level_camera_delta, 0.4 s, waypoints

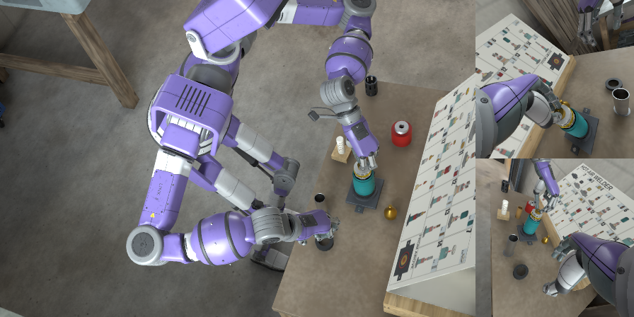R -117 1344 608, 1 100 0, 92 0 40, 58, tips 15 10 124, 24 84 126, 6 83 125, -10 40 66. L 20 1359 812, 2 100 -4, -46 4 88, 8, tips 15 -35 123, 23 -56 125, 6 -60 125, -10 -42 58. Base. Camera 1527, -20 82 53, 97 23 0

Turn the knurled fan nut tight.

R501500499t500500500i500500500m500500500r500500499 L499515502501521501492t503477491i498512496m500511495r500499499 B500500500
